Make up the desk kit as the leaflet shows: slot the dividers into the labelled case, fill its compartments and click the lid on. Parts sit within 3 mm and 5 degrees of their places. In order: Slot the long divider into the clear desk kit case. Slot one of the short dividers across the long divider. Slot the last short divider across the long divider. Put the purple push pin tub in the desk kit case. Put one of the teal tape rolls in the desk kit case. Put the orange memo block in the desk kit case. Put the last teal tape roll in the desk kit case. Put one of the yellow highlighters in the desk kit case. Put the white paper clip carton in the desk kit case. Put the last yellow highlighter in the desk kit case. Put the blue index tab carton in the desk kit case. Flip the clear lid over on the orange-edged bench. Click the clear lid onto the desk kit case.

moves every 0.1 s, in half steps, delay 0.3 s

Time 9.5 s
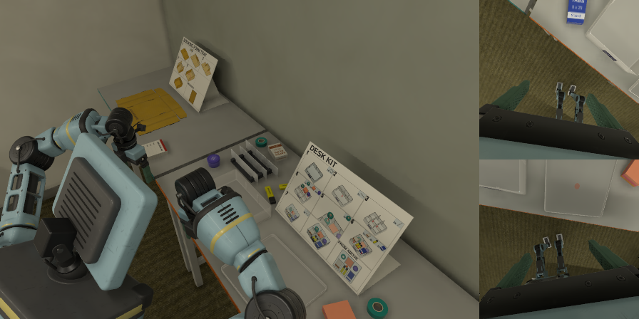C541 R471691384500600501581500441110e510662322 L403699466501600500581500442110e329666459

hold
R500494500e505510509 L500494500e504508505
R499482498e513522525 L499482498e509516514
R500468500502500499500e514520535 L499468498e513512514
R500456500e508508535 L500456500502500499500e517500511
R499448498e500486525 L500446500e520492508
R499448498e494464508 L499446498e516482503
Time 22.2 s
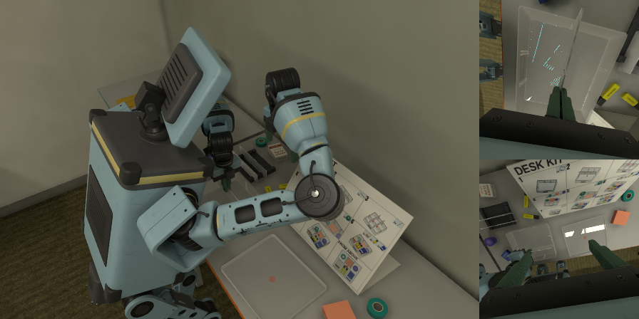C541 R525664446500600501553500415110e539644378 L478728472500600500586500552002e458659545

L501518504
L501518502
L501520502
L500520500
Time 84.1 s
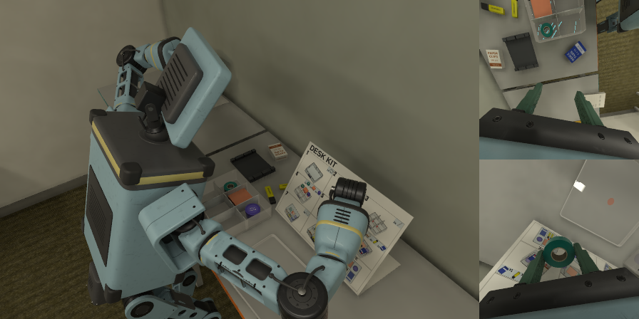C541 R561717400501600500403501523055e524670332 L453678531500600500401500488063e390643570

R436476577501472502500
R434484578501472502500
R435488580500472500500e534476573
R435496580500472500500
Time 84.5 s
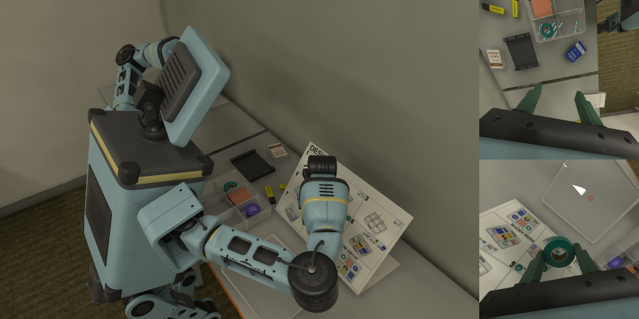C541 R547711418501600500400501501055e531666341 L453678531500600500401500488063e389642570

R432504579501472502500
R434510578501472502500
R436520577501472502500e521492590
R436526577502472499500
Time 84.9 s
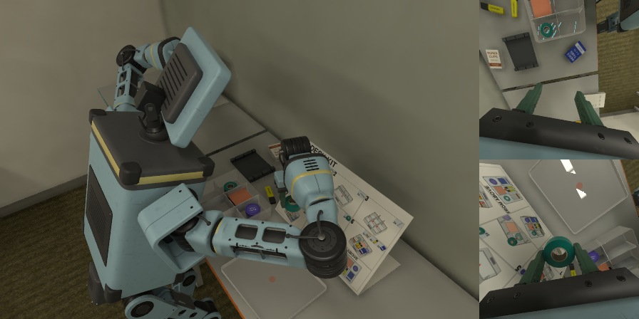C541 R532709436501600500402501480055e538662357 L452678531500600500401500488063e390642570

R436530577502472499500
R436530577501472502500
R436530577501472502500
R438530577502474499500e491510601
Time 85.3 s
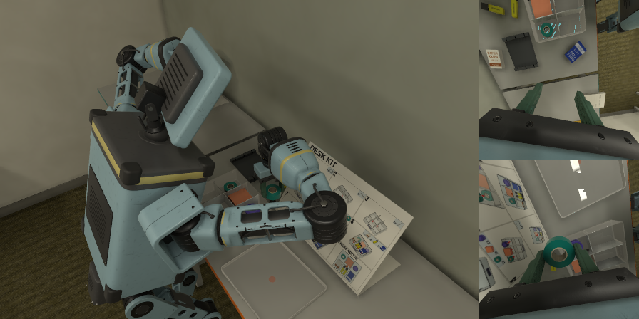C541 R517714453501600500409501459055e543660378 L453678531500600500401500488063e390643570

R436532577502474499500e482508601
R435532576500472500500
R435530576501472502500
R438530577503472501500
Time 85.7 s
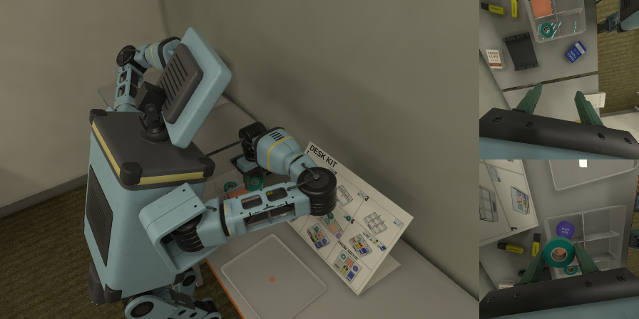C541 R503721470500600500420500441055e543663401 L453678531500600500401500488063e390643570

R439530574502474499500
R443528568502476499500
R456522556502480499500
R469516538501486502500
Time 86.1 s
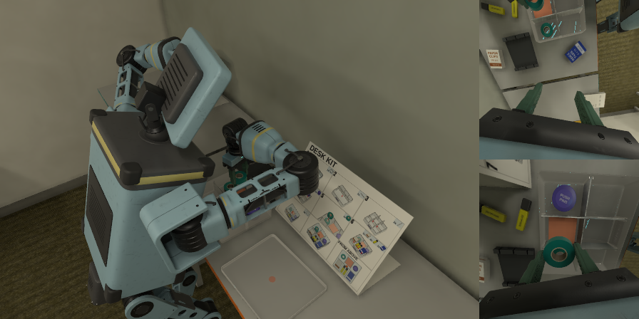C541 R489728487500600500434500425055e536667423 L453678531500600500401500488063e390643570

R483508519501492502500
R496502506
hold
hold
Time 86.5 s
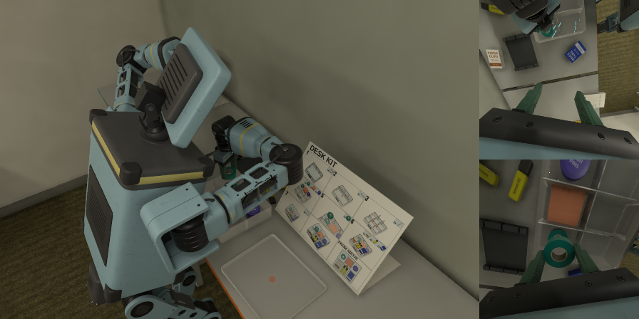C541 R480732498500600500445500417055e527670437 L452678531500600500401500488063e390643570

hold
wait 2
R500516500499502498500
R501534502501502497500
R501544502
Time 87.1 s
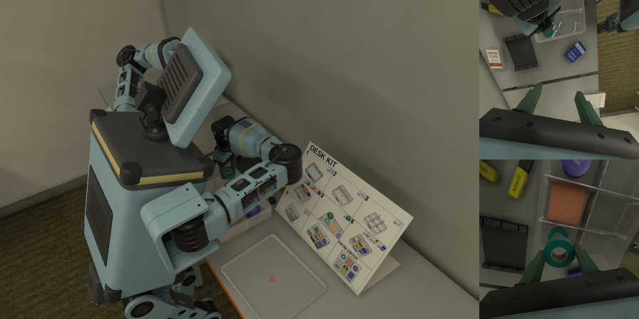C541 R480732499500600500445500416055e527671438 L452678531500600500401500488063e390643570

R503544501
R500544500
R500542500e495516504
R500534500
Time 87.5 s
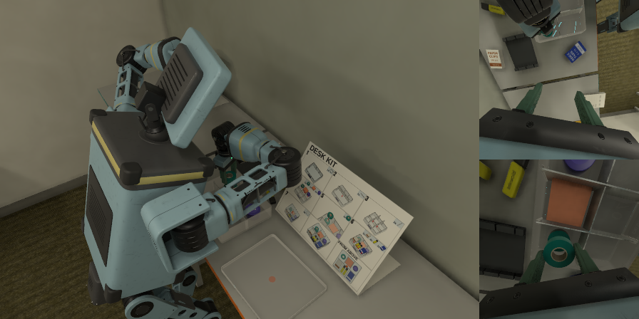C541 R480740499501600501445501417055e526674438 L452678531500600500401500488063e390643570

R500522500
R500512500
R500504500
hold
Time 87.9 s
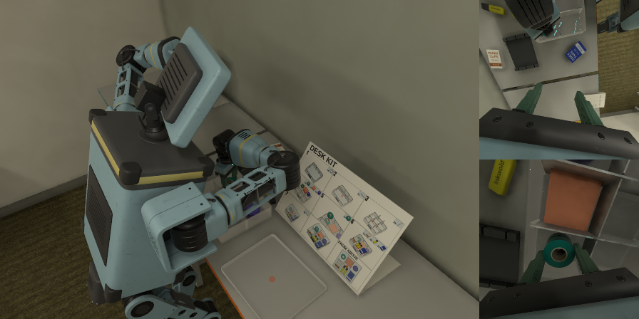C541 R480748499501600501445501417055e526678439 L452678531500600500401500488063e389642570

hold
R500500500499500498510
R500500500500500500508
R500500500500500500500
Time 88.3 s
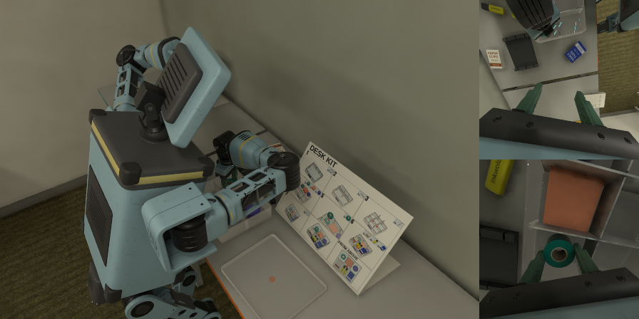C541 R480749499501600501445501417055e526679439 L452678531500600500401500488063e389642570

R500500500
hold
hold
R500468500 L524514490500512500485
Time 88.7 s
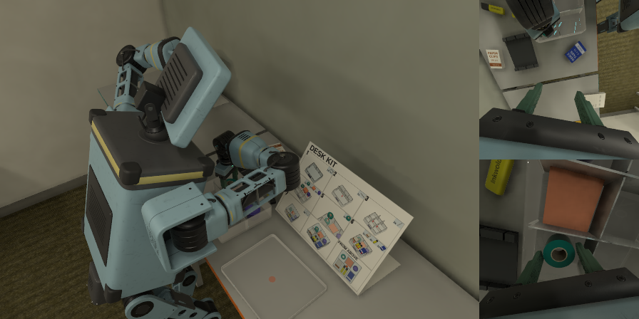C541 R480749499501600500445501417063e526679439 L453678531500600500401500488063e389642570

R501434497 L548530479500526500500
R509416484500504500500 L561538474500532500500e558492497
R519412468500508500500 L564540476499534498500e565496492
R531428443500516500500 L563540474499536498500e567500491
R543450422498524501500 L565540473499536498500
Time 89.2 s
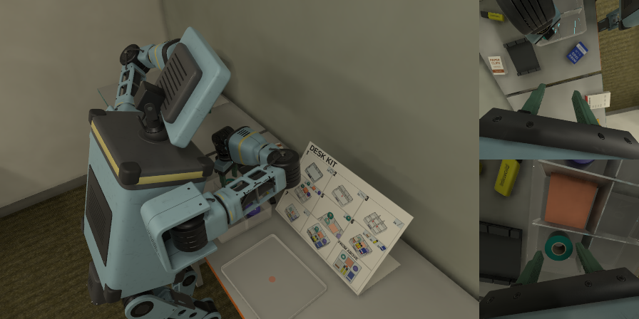C541 R480742499502600501445501417063e526675439 L458681529500600500400500497048e395642570

R549462411498526501500 L565540473500536500500
R551466408500526500500 L565540473500534500500
R549466409498528501500e536478396 L565540473499534498500
R547466410498528501500e528478393 L565540473499536498500
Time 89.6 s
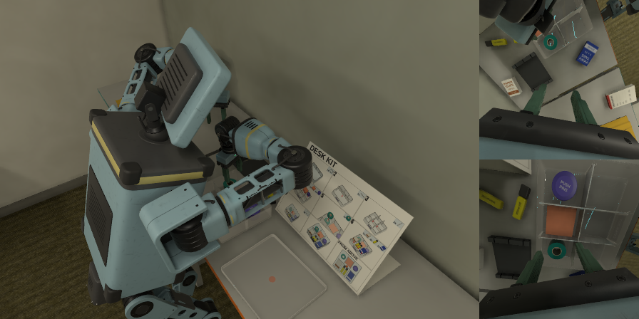C541 R486726487501600501435501424063e534666427 L472690523500600500403500524048e410642569

R547466410498526501500e521480389 L565540473501536497500
R549468409498526501500e512486388 L563540474501536497500
R549466409498526501500e503486382 L563540474500534500500
R549466409498526501500 L565540475500534500500
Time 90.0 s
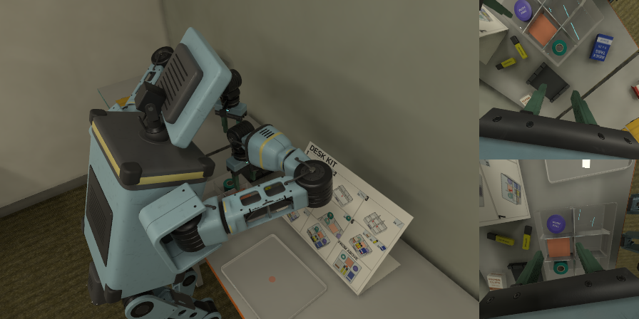C541 R497718467501600501421501439063e542661404 L487699517500600499413500550048e426645565

R549466409498526501500 L565540473499536498500
R549466409500526500500 L565540473499536498500
R547466411500526500500 L565538473499536498500
R543470417498524501500 L563538474501534497500
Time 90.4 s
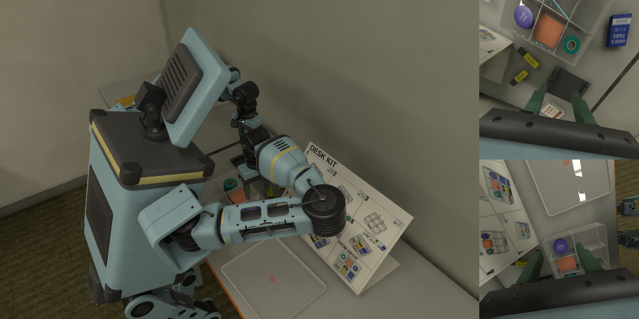C541 R508710447501600501410501456063e543658378 L501708511499600500430500571048e441650559

R535476435498520501500e467502425 L564540476501534497500
R525482455498514501500 L565540475500536500500
R514490478 L565540475500536500500
L563540474499534498500
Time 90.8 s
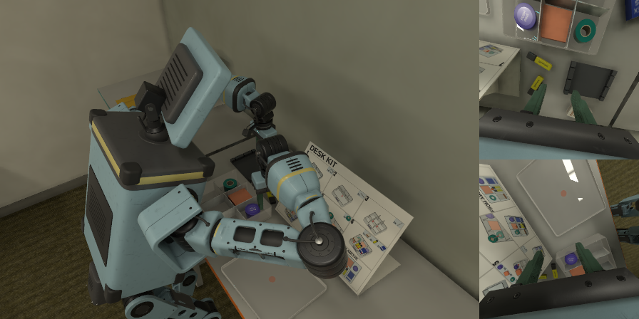C541 R518703427500600501403500474063e536660353 L516716505500600500452500588048e453656550

L552532480499528498500
L539522484501520497500
R500500500 L521512493501512497500
hold
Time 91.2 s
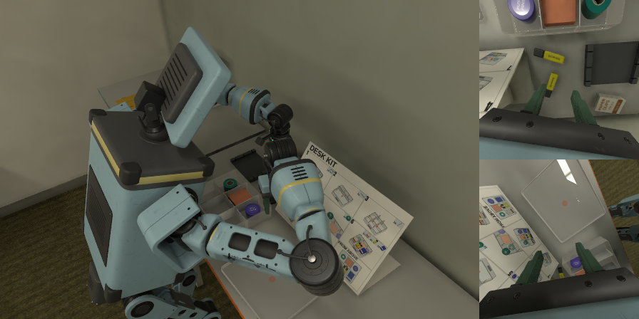C541 R521700421500600500402500480063e533660346 L530725500500600499478500597048e464664539

L500498500
hold
hold
L500500500
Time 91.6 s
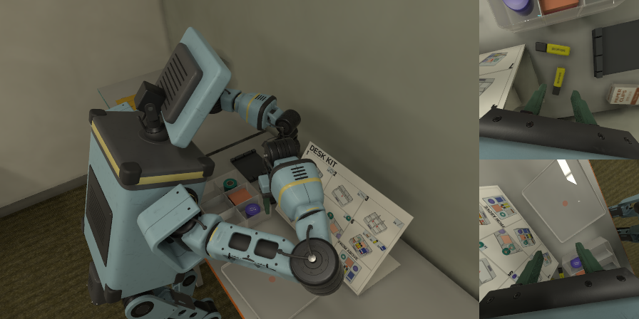C541 R522700421500600500402500480063e533660346 L535729498500600500488500599048e467667533

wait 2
L500524500
L498548501500498500500
L496566499
L496572499500498500500
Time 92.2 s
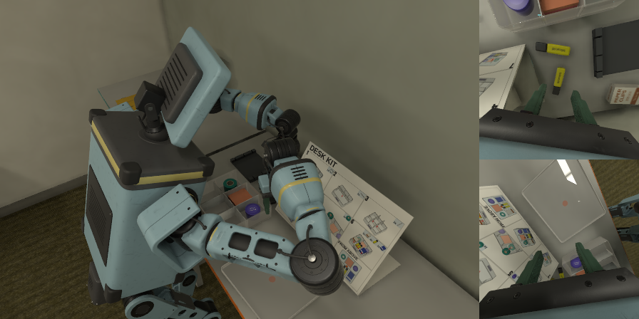C541 R521700421500600500402500480063e533660346 L535728498501600500488500599048e467666534

L496568499
L498556501
L500544500500500500500
L500534500
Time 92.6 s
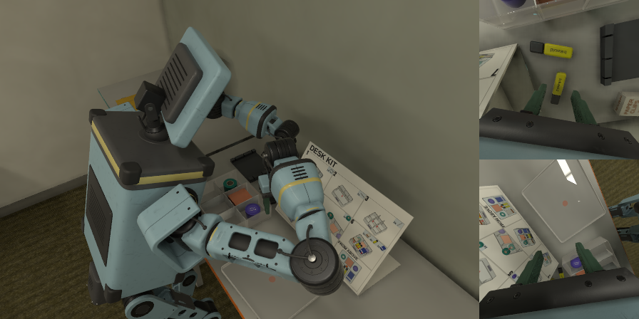C541 R522700421500600500402500480063e533660346 L534742497500600500486500599048e468673534

L500518500
hold
hold
L500500500500500500460
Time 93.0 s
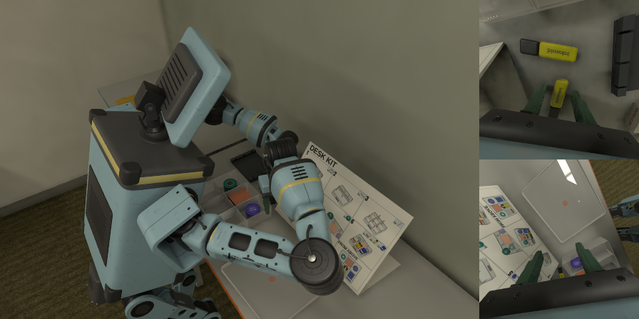C541 R522700421500600500402500480063e533660346 L534752498500600500486500599048e468679532

L500500500500500500460
L500500500500500500460
L500500500500500500467
hold
hold
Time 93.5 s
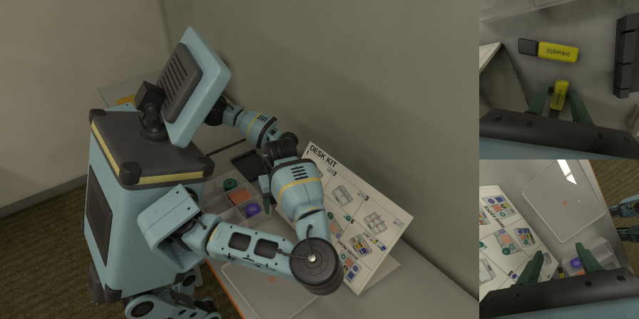C541 R521700421500600500402500480063e533660346 L534753497500600500486500599033e468680532

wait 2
L500466500
L500432500e499454509
L497408499
L485404495501498502500
